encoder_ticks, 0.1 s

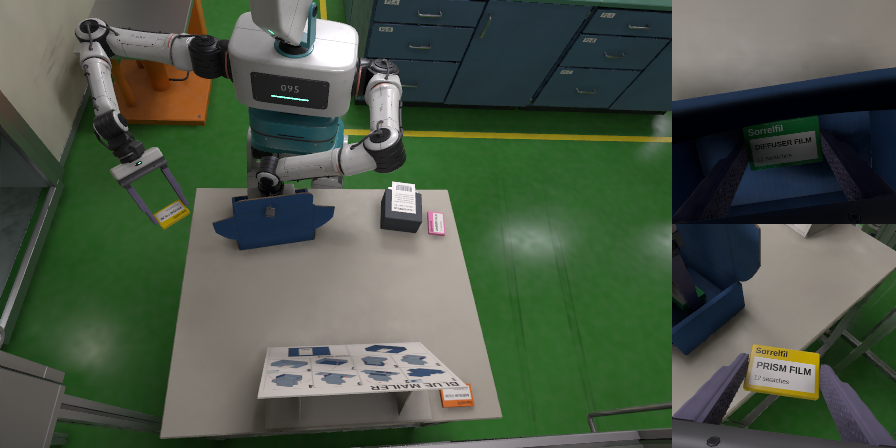R joints 95 97 -103 125 102 -47 -28, 413 -304 920, 43 48 -77, 75 -67 0, 84. L joints 102 4 -116 103 -83 63 -69, 356 -24 823, 0 -1 -100, 29 -96 1, 84. Torso joints 333. Base. Camera 961 120 1885, -51 4 -86, -8 99 9
3126,3155,881,3473,3213,1513,1732,84,3210,2099,730,3221,1104,2766,1260,84,333,0,0,2048

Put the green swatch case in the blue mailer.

3126,3156,881,3473,3213,1513,1732,80,3203,2097,725,3218,1097,2761,1262,100,333,0,0,2048
